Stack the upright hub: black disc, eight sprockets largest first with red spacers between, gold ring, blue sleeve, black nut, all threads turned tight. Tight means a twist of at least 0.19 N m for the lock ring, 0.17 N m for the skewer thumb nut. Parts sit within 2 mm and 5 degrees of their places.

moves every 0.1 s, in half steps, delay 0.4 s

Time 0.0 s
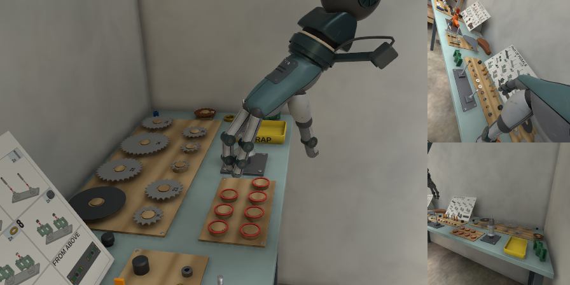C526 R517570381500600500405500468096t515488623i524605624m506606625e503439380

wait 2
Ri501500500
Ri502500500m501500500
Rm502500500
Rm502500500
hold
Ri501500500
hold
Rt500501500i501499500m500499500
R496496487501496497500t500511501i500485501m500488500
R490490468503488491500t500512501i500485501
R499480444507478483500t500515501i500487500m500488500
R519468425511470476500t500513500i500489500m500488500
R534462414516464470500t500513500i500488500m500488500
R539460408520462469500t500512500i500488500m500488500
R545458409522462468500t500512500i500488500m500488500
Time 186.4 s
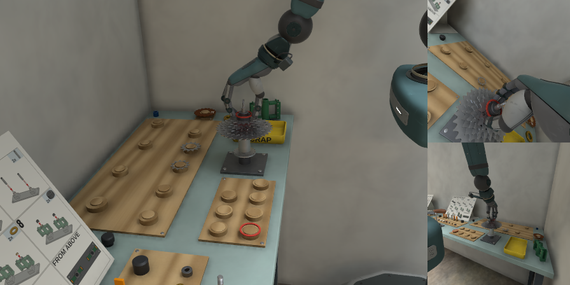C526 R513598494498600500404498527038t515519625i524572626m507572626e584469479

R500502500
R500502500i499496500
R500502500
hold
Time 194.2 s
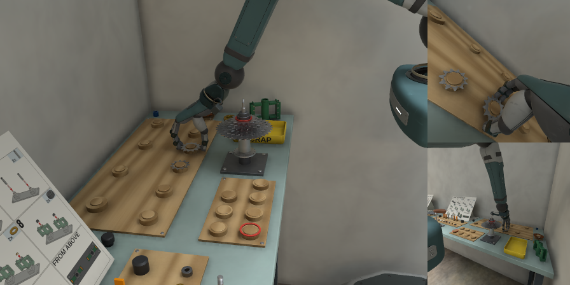C526 R477629515499600500406499533055t515511625i524581626m507581626e549502494

R498496501i500497500
R499492503
R501484502
R502478499i499497500
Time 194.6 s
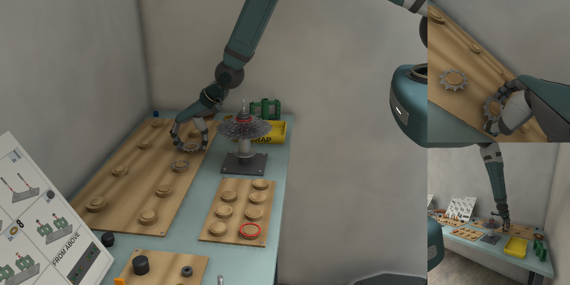C526 R477629515499600500406499533053t515512624i524580625m507580625e549502494

R500484500
hold
hold
R500500500
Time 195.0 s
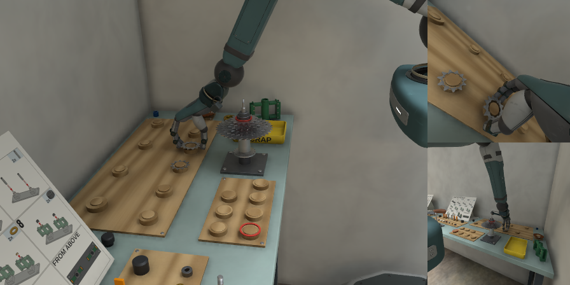C526 R477628515499600500406499533053t515512625i524579625m507579626e550501493

hold
R500508500
R499518503
R499518503
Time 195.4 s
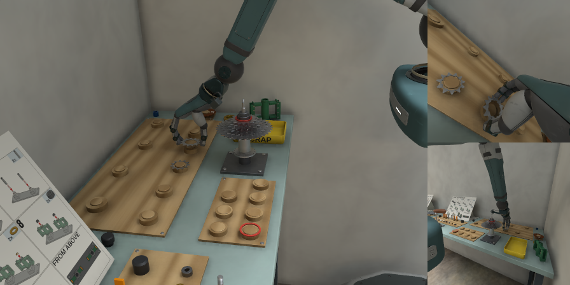C526 R477626515499600500406499533053t515512625i524579626m507579626e551500493

R500512500
hold
R500502500
hold
hold
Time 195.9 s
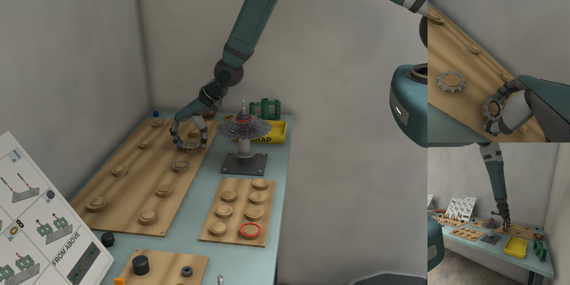C526 R477628516499600501406499533053t515512625i524579626m507579626e550501494

R500500500t500504500i500498500
Rt500501500i500499500m500499500
Rt500499500i500501500m500501500
Rt500497500i500503500m500504500
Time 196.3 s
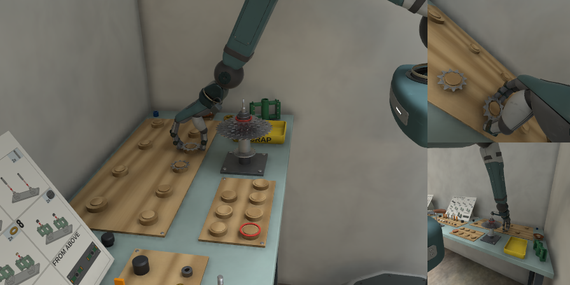C526 R477629515499600501406499533053t515512625i524579626m507579626e549502494

Rt500495500i500506500m500506500
Rt500493500i500508500m500509500
Rt500496500m500506500
hold
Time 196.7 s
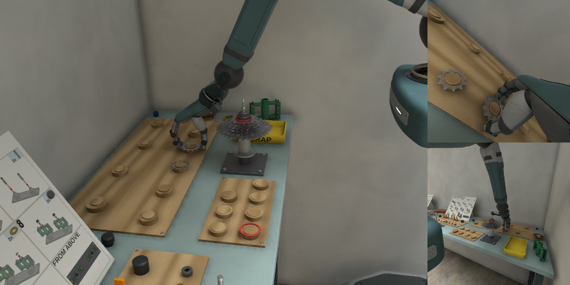C526 R477629515499600501406499533055t515510625i524580626m507580626e549502494

R500498500
R500490500
R500484500
R502488499
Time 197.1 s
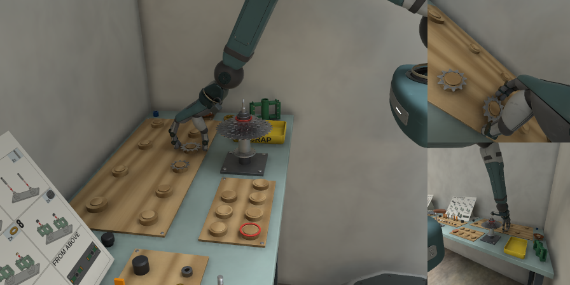C526 R477629515499600501406499533068t515505625i524588626m507588626e549502494

hold
R500498500
hold
hold
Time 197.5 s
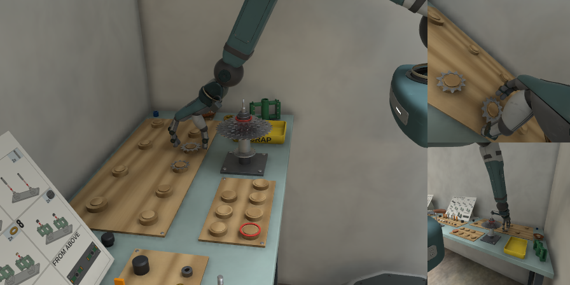C526 R476627515499600501406499533069t515505625i524589626m507588626e550501493

hold
R499506509500502500500
R497512516500504500500
R493514513
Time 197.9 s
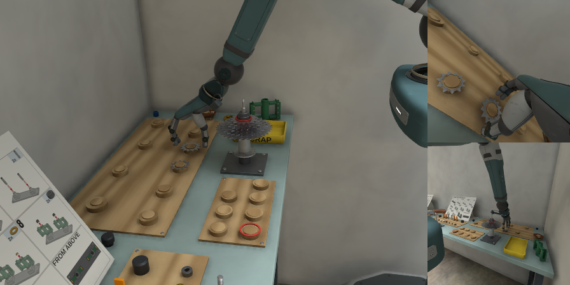C526 R477627515499600500406499533069t515505625i524589626m507588626e550500493

R493510504
R490504501
R488502502
R492500500500500500500
R497500497t501502500
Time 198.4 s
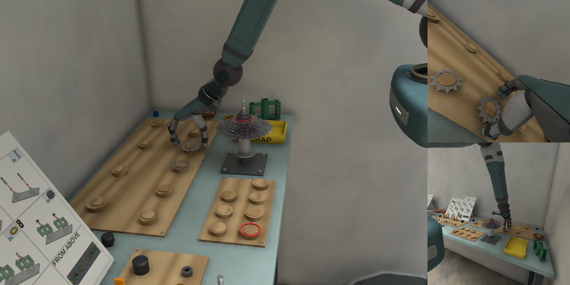C526 R476629518499600500406499534069t515505625i524589626m507588626e550502495

R507500496t501504500
R513500496
R514498491501498502500t501503500
R510498486t500501500
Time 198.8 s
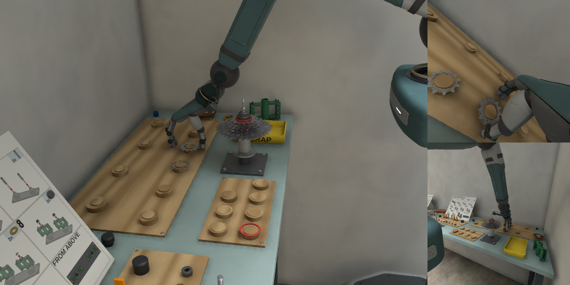C526 R474629518499600500406499534071t514502624i524589626m507588626e549504495

Rt500499500
R501502496t500499500
hold
hold
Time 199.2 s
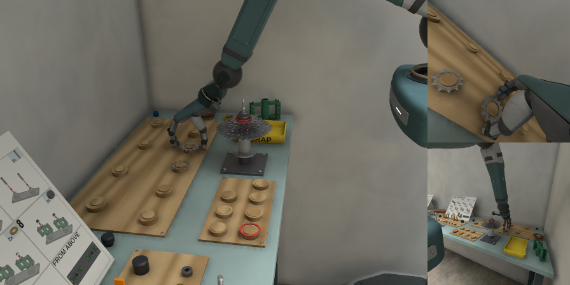C526 R476629516499600500406499534067t515506624i524589626m507588626e549502494

Rt500506500i500495500m500494500
Rt500502500i500501500m500499500
Rt500505500i500499500m500498499
Rt500504500i500496500m500495500
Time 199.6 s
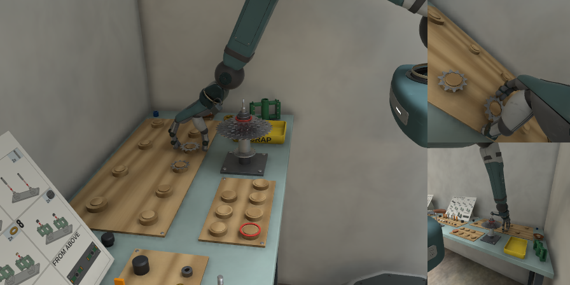C526 R476629515498600500406498533068t515505624i524589626m507588626e549502494

Ri500490500m500495500
Rt500504500i500496500m500495500
Rt500504500i500495500m500496500
Rt500502500i500499500m500499500
